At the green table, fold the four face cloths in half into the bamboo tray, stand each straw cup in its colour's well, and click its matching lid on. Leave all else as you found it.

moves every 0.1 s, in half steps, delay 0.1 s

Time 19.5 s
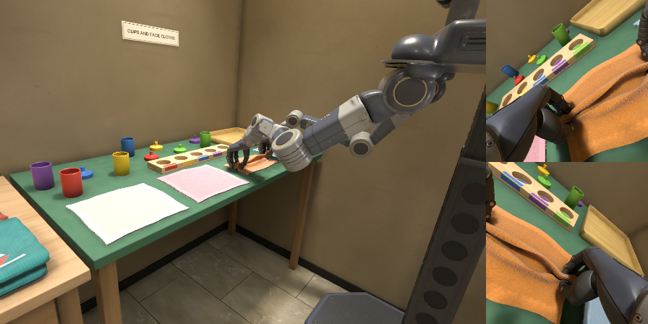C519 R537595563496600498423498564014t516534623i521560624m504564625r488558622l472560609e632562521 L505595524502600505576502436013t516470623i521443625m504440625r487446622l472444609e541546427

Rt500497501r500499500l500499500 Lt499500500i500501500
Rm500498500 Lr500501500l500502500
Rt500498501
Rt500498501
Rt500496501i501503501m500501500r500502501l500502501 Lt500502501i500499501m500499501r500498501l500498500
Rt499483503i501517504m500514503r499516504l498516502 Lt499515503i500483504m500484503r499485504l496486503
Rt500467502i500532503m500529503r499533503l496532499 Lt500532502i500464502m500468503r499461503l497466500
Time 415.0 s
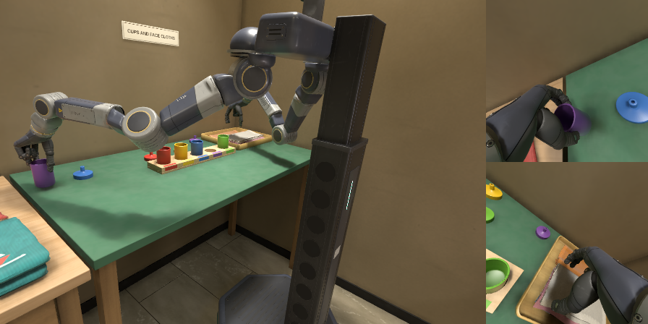C519 R495565612500600500423500564076t515501624i524592626m506592625r490541566l478539560e556564553 L346578453500600500594500466048t515486624i524424625m506422626r490459558l479460552e444536417

L517466517500502500500t501485498r499499499l500499499e500494492
L524468524e500496492
L534470532500504500500
L542474541500506500500r500499499
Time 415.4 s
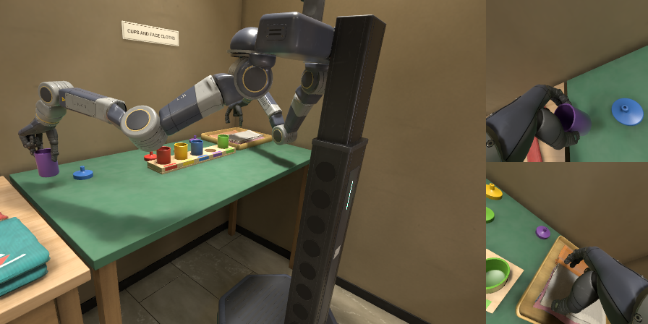C519 R495565612500600500423500564076t515501624i524592626m506592625r490541566l478539560e556564553 L350571457500600500594500465048t515486624i524424625m506422626r490458557l478459551e445536415

L548478548500506500500
L549480552500508500500
L549488552500508500500
L548492554500506500500
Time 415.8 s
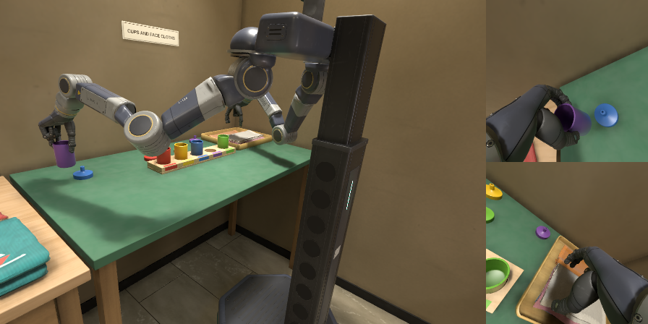C519 R495565612500600500423500564076t515501624i524592626m506592625r490541566l478539560e556564553 L360567468499600500592500460048t515486624i524424625m506422626r490458556l478459551e447540416

L549496555501506499500e502508509
L549496555500508500500
L552496555500508500500
L553496560500508500500
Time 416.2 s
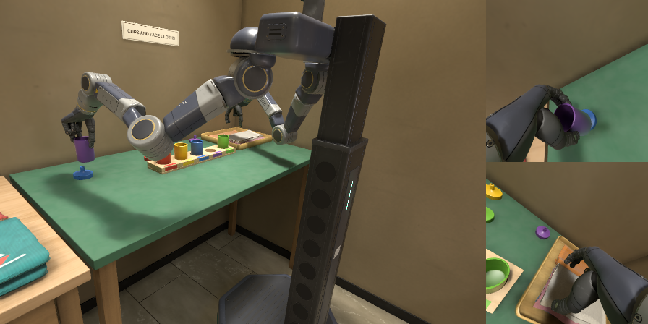C519 R495565612500600500423500564076t515501624i524592626m506592625r490541566l478539560e556564553 L371566480499600500589500455048t515486624i524424625m506422626r490458556l478459551e448543418

L555496561499508499500
L556498563501508499500
L557498564501508499500e496502522
L556496566500508500500
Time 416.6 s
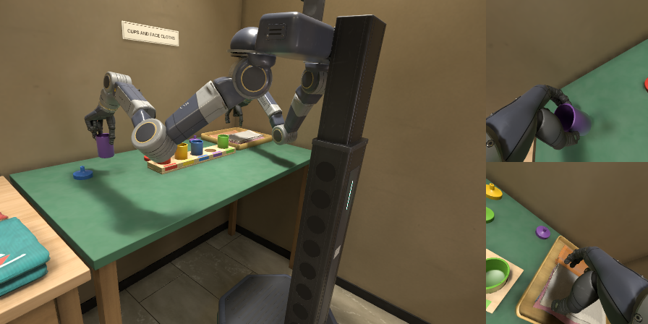C519 R495565612500600500423500564076t515501624i524592626m506592625r490541566l478539560e556564553 L383566494500600500587500450048t515486624i524424625m506422626r490458556l478459551e448545422

L557496567500508500500
L560498567500508500500
L561498569500508500500
L560498567500508500500e494496538
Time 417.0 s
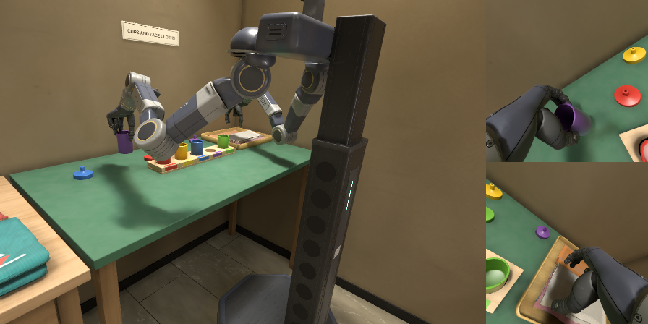C519 R495565612500600500423500564076t515501624i524592626m506592625r490541566l478539560e556564553 L395566509500600500583500445048t515486624i524424625m506422626r490458556l478459551e448546430

L560498567500508500500e492492539
L560498567500508500500e493494544
L560498567501508499500e496494547
L559496566501508499500
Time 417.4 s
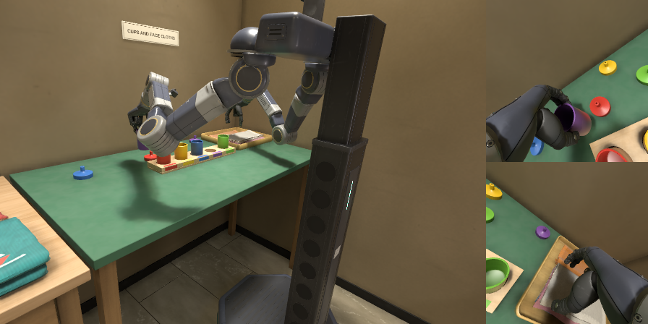C519 R495565612500600500423500564076t515501624i524592626m506592625r490541566l478539560e556564553 L408566524500600500580500440048t515486624i524424625m506422626r490458556l478459551e446544439

L559498566500508500500
L557498564500508500500
L559498563501508501500
L560498562501510501500e503486551
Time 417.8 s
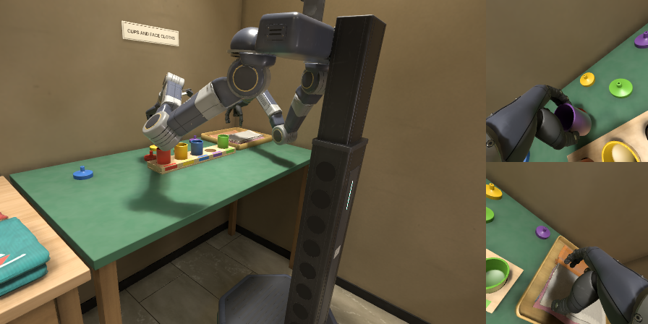C519 R495565612500600500423500564076t515501624i524592626m506592625r490541566l478539560e556564553 L419566537500600500576500436048t515486624i524424625m506422626r490458556l478459551e447543447

L562500560500510500500e504484550
L560500559500508500500e510486553
L559500557501508499500e513488550
L558500553501508499500e513490547
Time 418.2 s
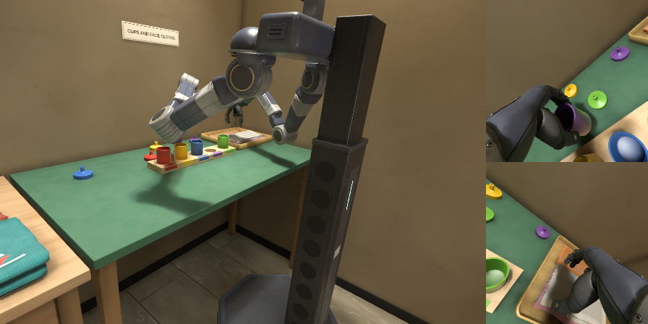C519 R495565612500600500423500564076t515501624i524592626m506592625r490541566l478539560e556563553 L434566553500600500571500430048t515486624i524424625m506422626r490458556l478459551e449540461

L554500546500506500500e514492543
L552502540501506501500e516492539
L551502533501506501500
L550502526500506500500
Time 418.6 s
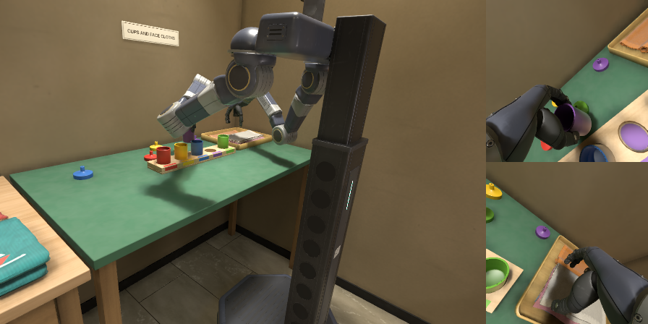C519 R495565612500600500423500564076t515501624i524592626m506592625r490541566l478539560e556563553 L446567563500600500568500426048t515486624i524424625m506422626r490458556l478459551e452538470

L554504516
L560506508501504499500
L561508499
L556510493500502500500
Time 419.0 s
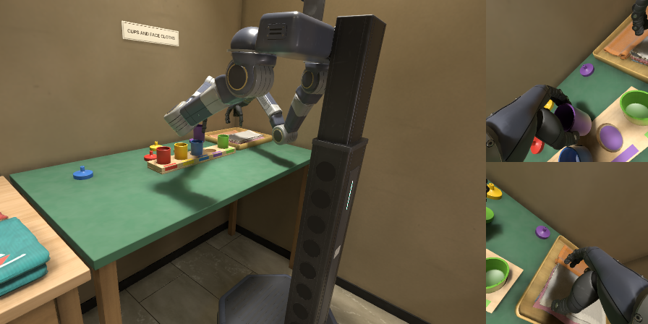C519 R495565612500600500423500564076t515501624i524592626m506592625r490541566l478539560e556563553 L458568567500600500565500424048t515486624i524424625m506422626r490458556l478459551e456540474

L547514490500502500500
L536518489
L528524489e504510496
L520528490
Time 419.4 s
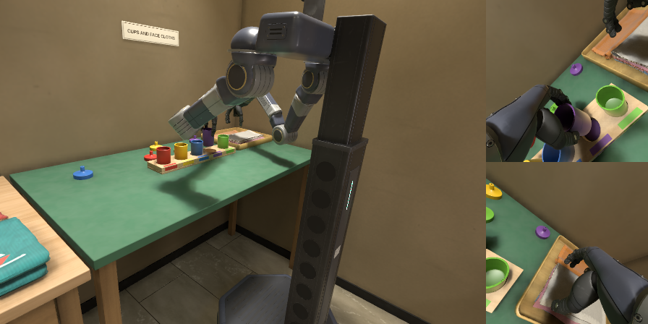C519 R495565612500600500423500564076t515501624i524592626m506592625r490541566l478539560e556564553 L468572566500600500565500424048t515486624i524424625m506422626r490458556l478459551e458543474

L512518492
hold
hold
hold
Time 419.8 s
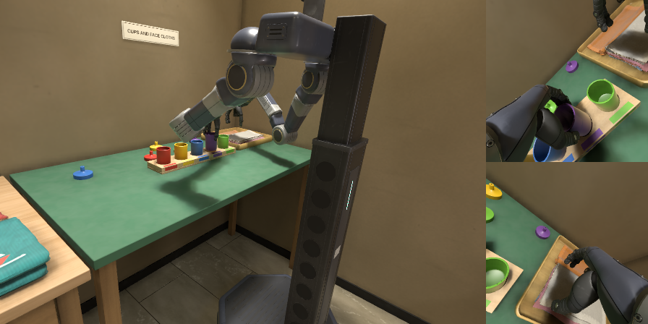C519 R495565612500600500423500564076t515501624i524592626m506592625r490541566l478539560e556564553 L470575565500600500564500424048t515486624i524424625m506422626r490458556l478459551e459544473

hold
hold
L497498497
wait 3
L502502496
L502506496
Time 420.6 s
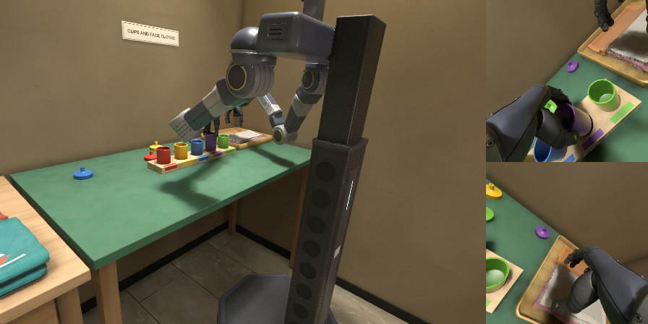C519 R495565612500600500423500564076t515501624i524592626m506592625r490541566l478539560e556564553 L470575565500600500565500424048t515486624i524424625m506422626r490458556l478459551e459544473

L500510497
L500512497
L500512497
L500512497
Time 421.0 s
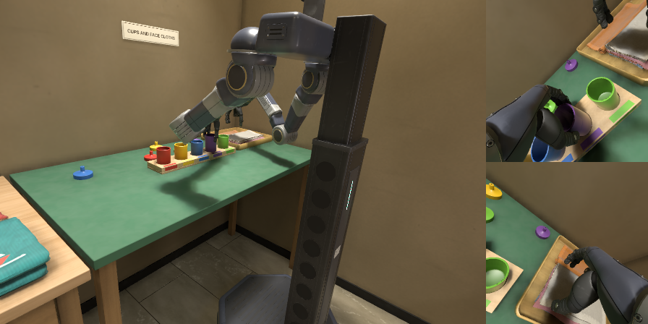C519 R495565612500600500423500564076t515501624i524592626m506592625r490541566l478539560e556564553 L470578564500600500564500424048t515486624i524424625m506422626r490458556l478459551e459546472

L500512497
L500512497
L500512497
L500508497
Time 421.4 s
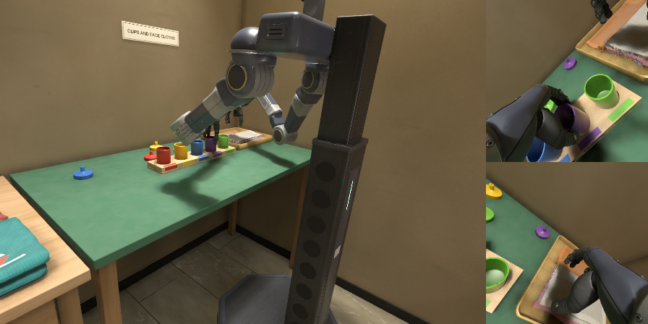C519 R495565612500600500423500564076t515501624i524592626m506592625r490541566l478539560e556564553 L470581564500600500564500424048t515486624i524424625m506422626r490458556l478459551e460547471

hold
L500500497
hold
hold
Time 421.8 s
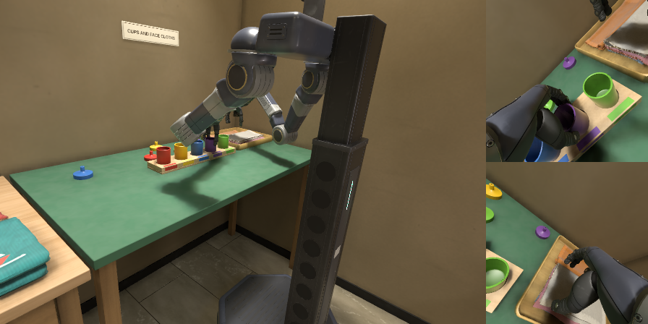C519 R495565612500600500423500564076t515501624i524592626m506592625r490541566l478539560e556564553 L470581564500600500564500424048t515486624i524424625m506422626r490458556l478459551e460547471

Lt501492499i499504500m500504499
Lt499500500i500501500m500501500
Lt500501500i500498500m500498500
Lt500502500i500497500m500497500
Lt500503500i500496500m500496500
Lt500507500i500491500m500492500r500501502l500501501
Lt500509500i500488500m500489500r500501504l501503503
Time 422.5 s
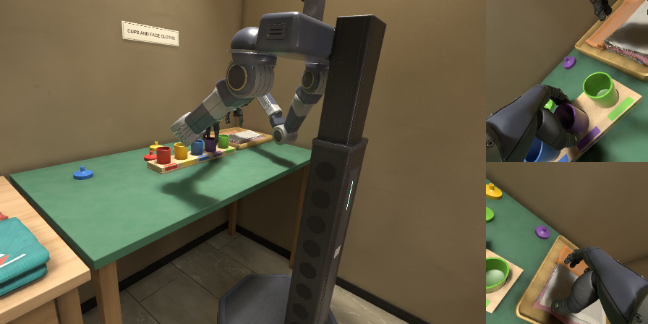C519 R495565612500600500423500564076t515501624i524592626m506592625r490541566l478539560e556564553 L469582564500600500565500424056t515490624i524419625m506418626r490458556l478459551e460547471

Ll500502505
Lt500503500r500501506l500501503
Ll500500502
Lr500501505l501500502
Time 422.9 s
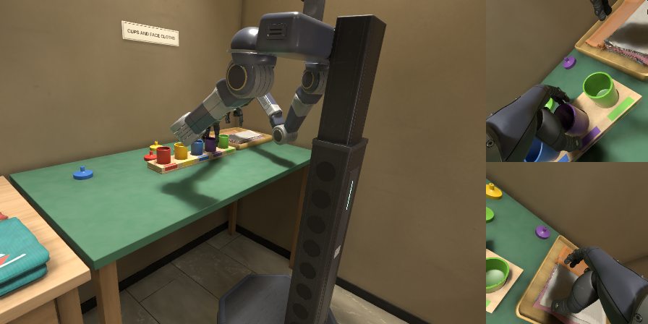C519 R495565612500600500423500564076t515501624i524592626m506592625r490541566l478539560e556564553 L469582564500600500565500424074t515498624i524409625m506408626r490459562l478461555e460547471

Lr500500502
Lr500500502l500500502
Ll500500502
hold
L501484499
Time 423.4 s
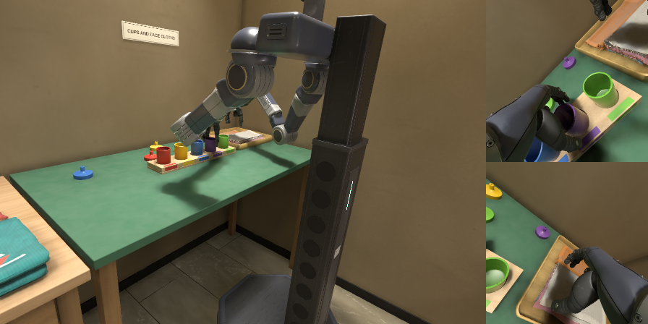C519 R495565612500600500423500564076t515501624i524592626m506592625r490541566l478539560e556564553 L469582564500600500564500424074t515498624i524409625m506408626r490460566l478461558e460547471

L500460497l500500501
L495444497
L485440492e481474506
L485454489e481476503
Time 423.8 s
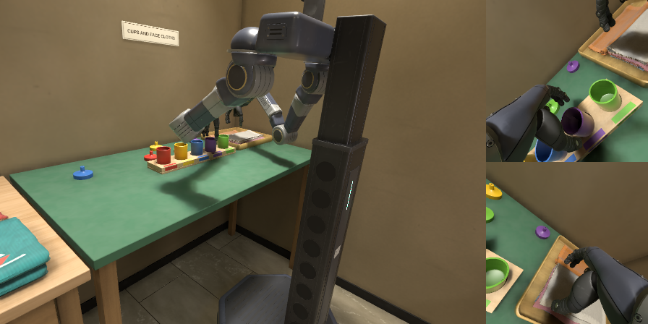C519 R495565612500600500423500564076t515501624i524592626m506592625r490541566l478539560e556564553 L468571564500600500564500424074t515498624i524409625m506408626r490460566l478461560e457543473

L491478492
hold
hold
hold
R490498498501500501500t500508500i500493500m500492500 L488496492t500492500i500508500m500508500
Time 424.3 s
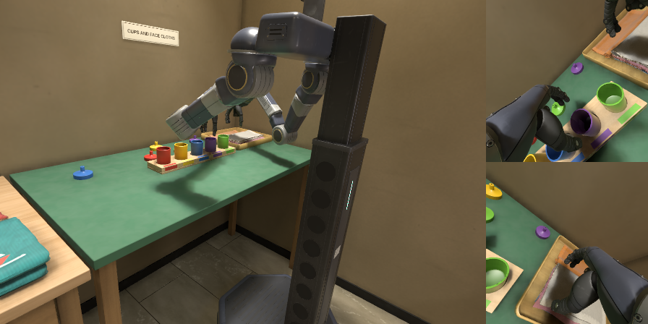C519 R495565612500600500423500564076t515501624i524592626m506592625r490541566l478539560e556564553 L467569563500600500565500424074t515498624i524409625m506408626r490460566l478461560e456542473

R479500500t500512500i500489500m500488500 L474494486500498500500t500488500i500512500m500512500
R472500501501500501500t500512500i500489500m500488500 L467494481500496500500t500489500i500512500m500512500
R467500502503500503500t500511500i500489500m500488500 L463494479500496500500t500490500i500512500m500512500
R466502504503500503500t500510500i500489500m500489500 L460494479500496500500t500490500i500507500m500506500
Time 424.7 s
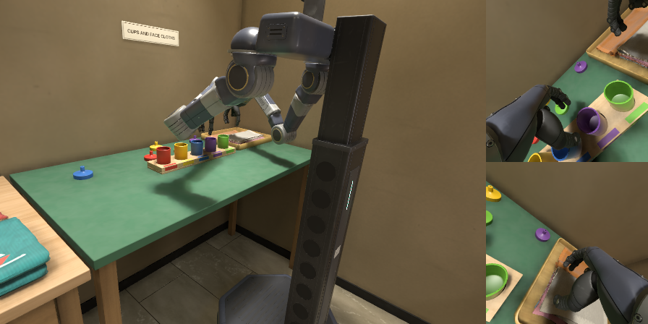C519 R491565613499600500423499564055t515512624i524582626m506581625r490541566l478539560e554563554 L462568561500600500566500425053t515488625i524420625m506419626r490460566l478461560e455542470

R463502504503500503500t500509500i500494500m500495500 L456494478500496500500t500492500i500505500m500506500
R459504505503500503500t500503500i500496500m500497500 L452496476500494500500t500500499m500503500
R456504505503500503500t500499500 L449496476500494500500t501496499i499506499m500506498r500500498l501500499
R452504506504500504500t500503499i499496499m500496499r500500499l501500499 L445498474500494500500t500499500i500501500m500502499r500500499l501500500e485498471
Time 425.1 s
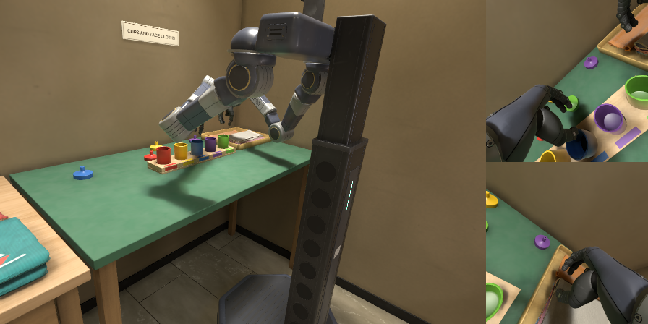C519 R481567614497600502423496564035t515522625i524572626m506572625r490541566l478539560e550560555 L451567556500600500569500427036t515479624i524428625m506428626r490460566l478461560e452543464

R449506506504500504500t500502500i500499500m500499500r500499500l501500500 L442500471501494501500t500493499i500503499m500503499r500500499l500500499e483498469
R445508504504500504500t500504499i500498499m500498499l500500499 L438504470501494501500t500501500i500500501m500500501r500500501l500500501
R440508505504500504500t499500500i500501500m500501500r500500501l500501500 L437506468500494500500t500496500i500503500m500502500r500500499l500500499
R440510505504500504500 L434508468500492500500t500502501i500499501m500498501r500500501l500500501
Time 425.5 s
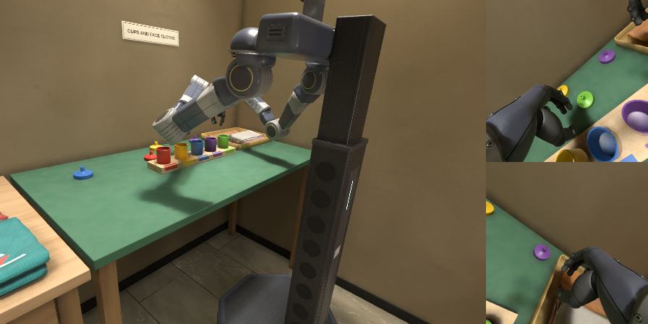C519 R469569616494600505424493564030t515524624i524569625m506569625r490540566l479539559e545557556 L437567550500600500572500431030t515476624i524431625m506431625r490460566l479461559e449543456

R440512505504500504500t500499501 L434510468500492500500i500499500
R443514505 L438514470499494501500i500498500
R446516505503500503500l500499500 L441516472500494500500e493498477
R452518506503500503500 L445516474
